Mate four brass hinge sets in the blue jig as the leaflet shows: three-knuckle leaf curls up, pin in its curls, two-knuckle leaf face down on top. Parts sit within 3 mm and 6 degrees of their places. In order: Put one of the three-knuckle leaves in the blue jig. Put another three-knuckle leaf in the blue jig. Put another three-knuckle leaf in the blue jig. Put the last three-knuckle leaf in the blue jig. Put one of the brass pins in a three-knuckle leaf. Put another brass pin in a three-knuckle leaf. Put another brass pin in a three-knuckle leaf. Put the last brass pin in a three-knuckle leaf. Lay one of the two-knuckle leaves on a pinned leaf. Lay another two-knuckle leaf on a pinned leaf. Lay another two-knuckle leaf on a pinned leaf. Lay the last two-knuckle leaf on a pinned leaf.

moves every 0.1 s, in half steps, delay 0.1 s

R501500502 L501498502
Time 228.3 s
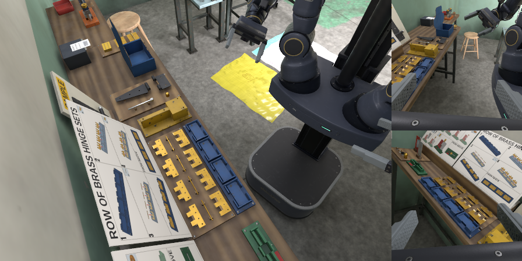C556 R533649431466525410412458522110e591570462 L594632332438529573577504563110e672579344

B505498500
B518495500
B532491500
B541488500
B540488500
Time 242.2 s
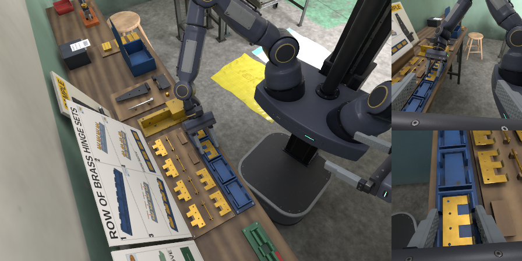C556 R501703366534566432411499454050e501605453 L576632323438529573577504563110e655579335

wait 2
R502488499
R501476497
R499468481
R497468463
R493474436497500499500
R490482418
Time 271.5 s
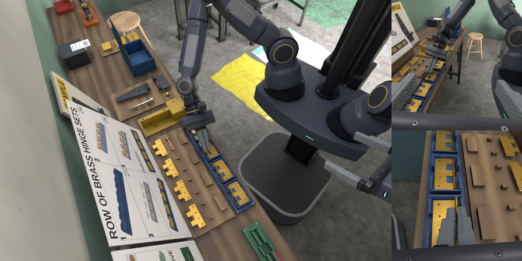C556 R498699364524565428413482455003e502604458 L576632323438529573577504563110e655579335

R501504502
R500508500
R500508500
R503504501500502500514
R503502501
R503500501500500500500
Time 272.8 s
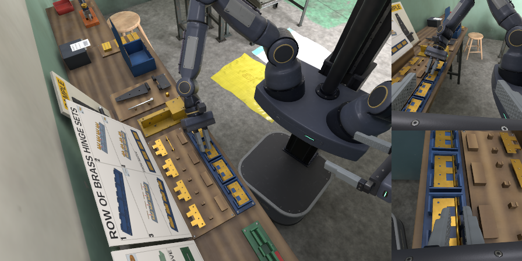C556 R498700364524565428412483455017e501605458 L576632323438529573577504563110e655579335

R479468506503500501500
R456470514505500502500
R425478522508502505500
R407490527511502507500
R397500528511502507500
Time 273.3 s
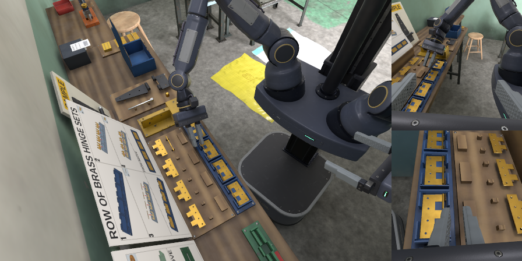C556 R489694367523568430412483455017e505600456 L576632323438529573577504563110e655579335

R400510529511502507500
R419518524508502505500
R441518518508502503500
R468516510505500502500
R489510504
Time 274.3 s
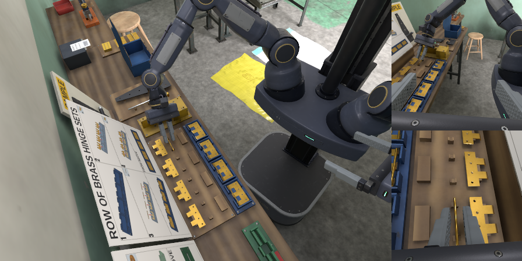C556 R464698374518575437413483454017e500606452 L576632323438529573577504563110e655579335

R504514499499502503500
R502516499
R503512501
R501508502
R503504501
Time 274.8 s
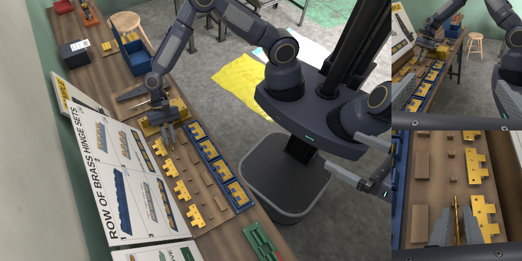C556 R465702374517575436412482455017e499607452 L576632323438529573577504563110e655579335

hold
R503500501
R501500502500500500484
hold
hold
hold
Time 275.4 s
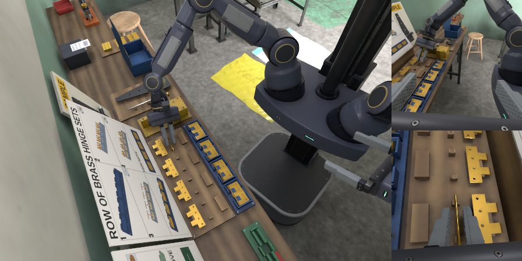C556 R465702374517575436412482455017e499608452 L576632323438529573577504563110e655579335

hold
hold
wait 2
R502486499
R505474502
R516468509
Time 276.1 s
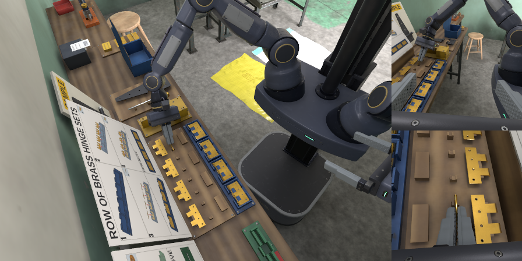C556 R465700374517575436412482455003e500606452 L576632323438529573577504563110e655579335

R532470516
R549476526
R562486534
R570496538
R570504538
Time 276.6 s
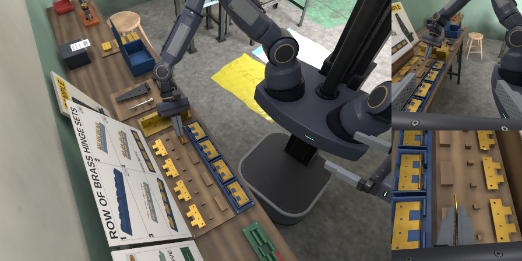C556 R478695381517575436412482456003e508597458 L576632323439529573577504563110e655579335

R558510529
R543514522
R524512512
R508510505
hold
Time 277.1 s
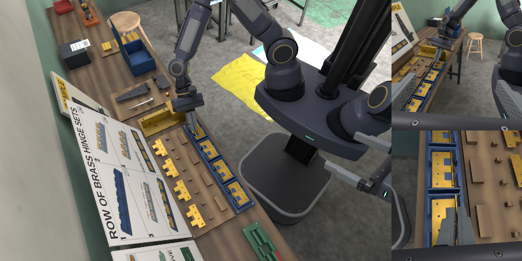C556 R487698385517575436412482455003e511595462 L576632323438529573577504563110e655579335

R501502502500498500500
hold
hold
R501502502
R501506502499502498500
R501508502
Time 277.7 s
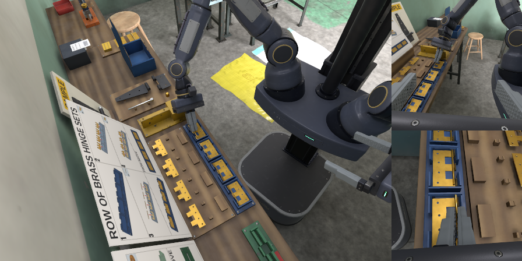C556 R487699385518575437413482455003e510596462 L576632323438529573577504563110e655579335

R501504502500500500514
R503502501
hold
hold
hold
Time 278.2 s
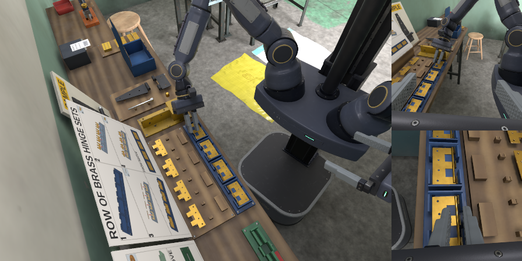C556 R487701385518575436412483455017e509597462 L576632323438529573577504563110e655579335

hold
R500486500
R497476499502500499528
R487472494508500503500
R471474485513502506500
R455484478523504509500
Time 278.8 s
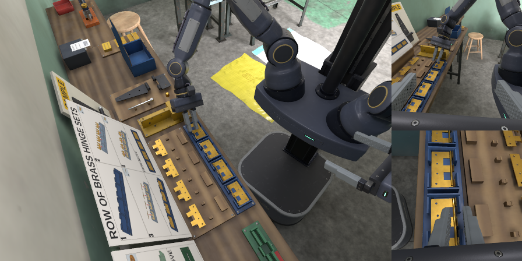C556 R486697385517577438412483455017e511594460 L576632323438529573577504563110e655579335

R445494474532504511500
R440500471535504514500
R440502471536506516500
R438506472536506516500
R441510473535504514500
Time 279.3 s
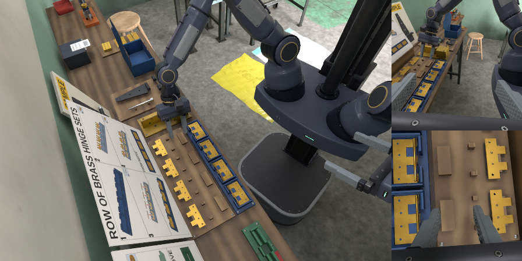C556 R471695378507592461412487454045e511592443 L576632323438529573577504563110e655579335

R441516473535504514500e488528413
R443518473535506514500e490536412
R453518477530504512500
R466514485523502510500
R483512494
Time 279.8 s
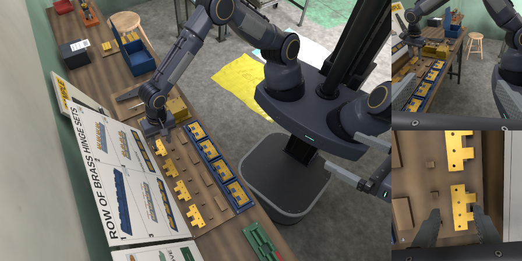C556 R456699371495599490412491454045e509599421 L576632322438529573577504563110e655579335

R496510500
hold
hold
hold
R500508500
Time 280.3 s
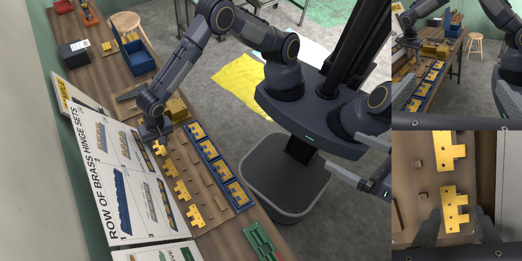C556 R454702370493600496412491454045e508601417 L576632323438529573577504563110e655579335

R500516500500502500500
R500518500
R500512500
R500506500
R501504502
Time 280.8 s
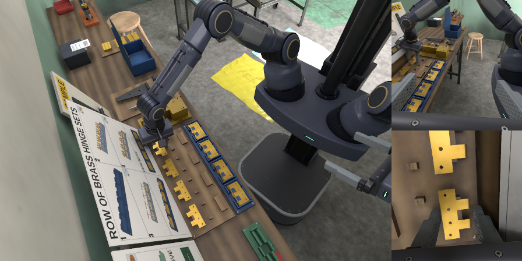C556 R454705370493600496411491455045e508603415 L576632323438529573577504563110e655579335

hold
hold
R503498501500500500493
hold
hold
hold
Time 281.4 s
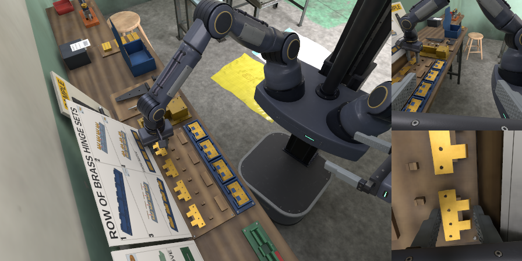C556 R454706370493600496411492455040e507604415 L576632323438529573577504563110e655579335

hold
R501498502500500500497
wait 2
R503488501
R506476504
R519468512
R538468520501500497500
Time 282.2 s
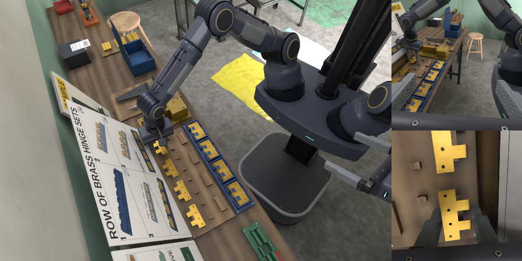C556 R454703370493600496411492455040e508602416 L576632323438529573577504563110e655579335

R560472533502500495500
R573478541504500494500
R582486546504500494500
R584492545503500492500
R584500545503500492500
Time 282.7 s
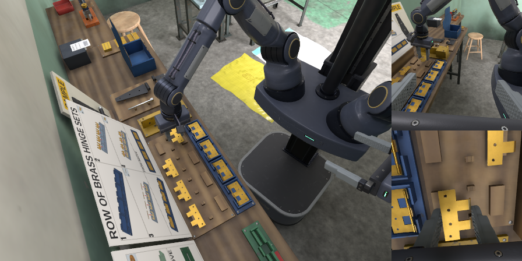C556 R472697379497600498411496454040e516591423 L576632323439529573577504563110e655579335

R581506544505500492500
R567512536503500492500
R551514528502500495500
R530514516
R511512507
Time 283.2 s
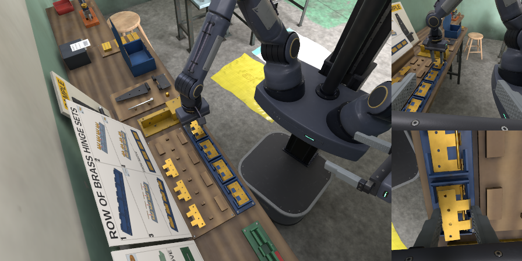C556 R489700388502600501411502454040e523585429 L576632323439529573577504563110e655579335

R501508502
hold
hold
hold
R501502504503498497500
R500508504504498494500
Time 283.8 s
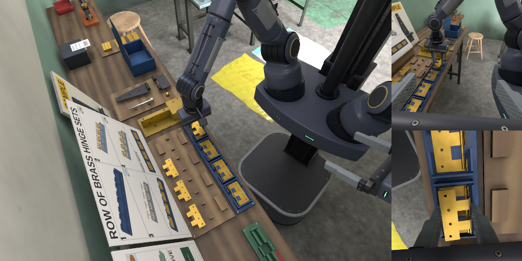C556 R489701388503600501411503454040e522585428 L576632323438529573577504563110e655579335

R500508504e486512497
R501506502e489508500
R503504501500500500500
R503502501500500500505
hold
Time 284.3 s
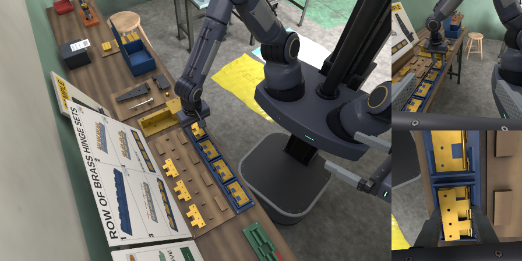C556 R489703389505600503412506454040e520587427 L576632323438529573577504563110e655579335

hold
hold
hold
hold
hold
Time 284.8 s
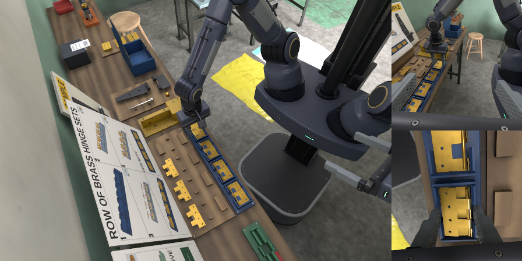C556 R489703389505600503412506454045e520587427 L576632323438529573577504563110e655579335

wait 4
R501488502
R497476499
R488468479
R475470458499500503500
R462478433496500506500
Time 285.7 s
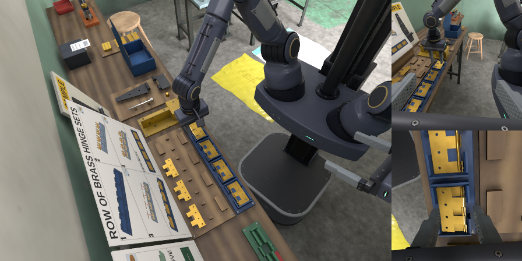C556 R487699386505600503412506454045e521586428 L576632323438529573577504563110e655579335

R451488416495500508500
R446496407495500510500
R446502409495500510500
R446508409493500509500
R446514409493500509500
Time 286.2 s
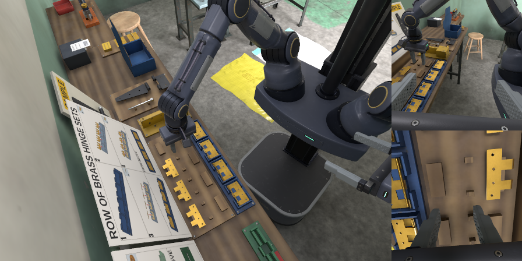C556 R472697361497600499411497454045e517596412 L576632322438529573577504563110e655579335

R455520425495500508500
R468520444497500508500
R483514472
R495508491
R499504503
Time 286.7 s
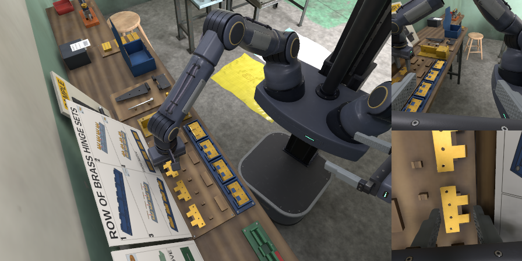C556 R465702349492600497412492454045e514605403 L576632322438529573577504563110e655579335

hold
hold
R501498502
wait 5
R501506502
R501512502497502499500
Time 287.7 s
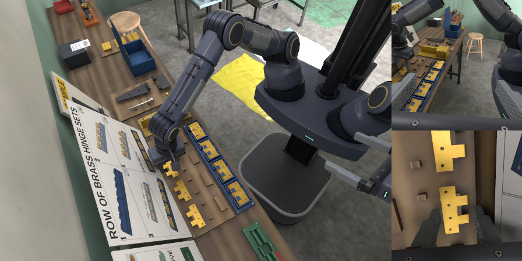C556 R465702349492600496412491454045e514605403 L576632322438529573577504563110e655579335

R501516502
R501512502
R501508502
R501504502
hold
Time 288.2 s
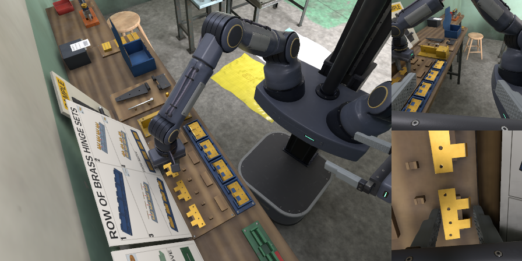C556 R465705349493600495411491455045e513606403 L576632322438529573577504563110e655579335

hold
R501498502500500500492
hold
hold
hold
hold
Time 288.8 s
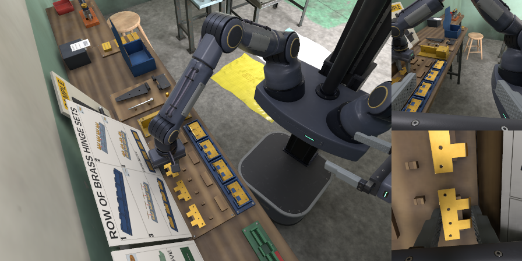C556 R465706349493600495411491455040e513606403 L576632322438529573577504563110e655579335

hold
R501486502e497498508
R506474504
R519468512500500500500
R538470522501500497500
R558472534502500495500
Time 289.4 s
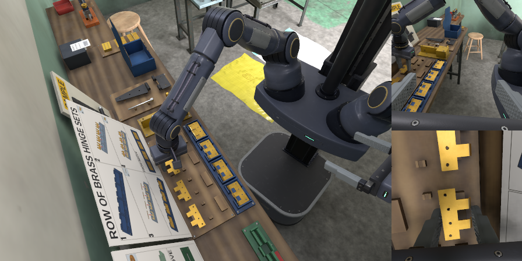C556 R468700351493600496411492455040e515601406 L576632322438529573577504563110e655579335

R574478543504500494500
R581486544504500494500
R584492545505500492500
R586500546505500492500
R584506545505500492500
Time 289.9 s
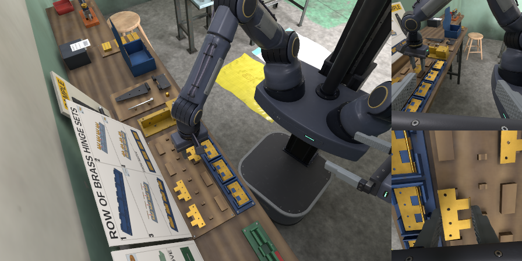C556 R487697360499600499411498455040e521591412 L576632322439529573577504563110e655579335

R565510537504500494500
R549514528502500495500
R527514515
R511514507
hold
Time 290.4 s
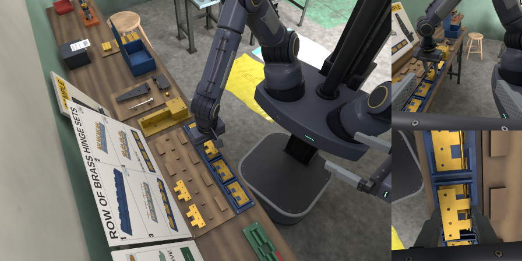C556 R500701367503600501411503455040e526587415 L576632322438529573577504563110e655579335

hold
hold
R500504504503500497500
R500508504504500494500
R500510504
R501506502
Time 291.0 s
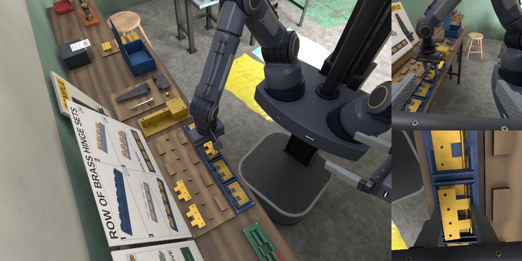C556 R500702367505600503411506455040e524589414 L576632322438529573577504563110e655579335

R501504502
R501502502500500500505
hold
hold
hold
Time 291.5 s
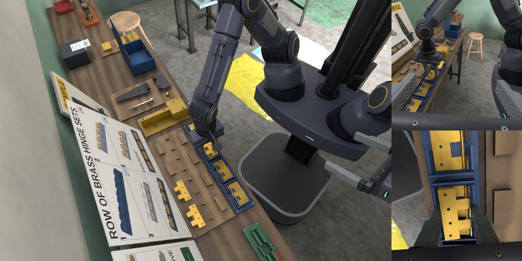C556 R500703368505600503411506455044e524589414 L576632322438529573577504563110e655579335

hold
hold
R501488502
R499476498
R488468479499500503500e500498504
R475470458497500503500
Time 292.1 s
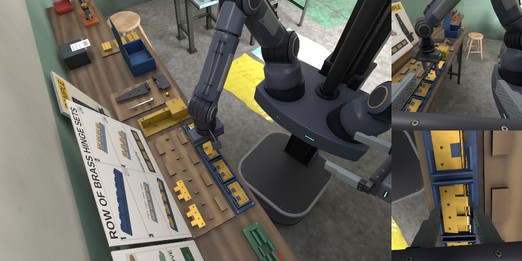C556 R500700367505600503411506455045e525588415 L576632323438529573577504563110e655579335

R462478433498500505500
R451486416497498508500
R447496407495498508500
R448502408493500509500
R445508405493500511500
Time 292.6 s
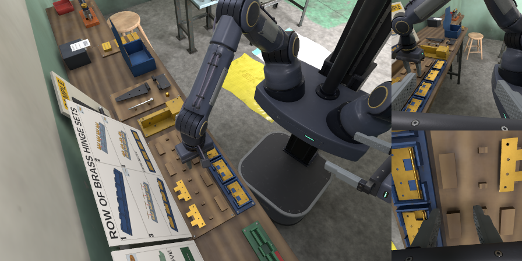C556 R488697347500600500411500454045e522594406 L576632322438529573577504563110e655579335

R447514411493500511500
R456518425495500508500
R469518447496500506500
R483514472
R493510492
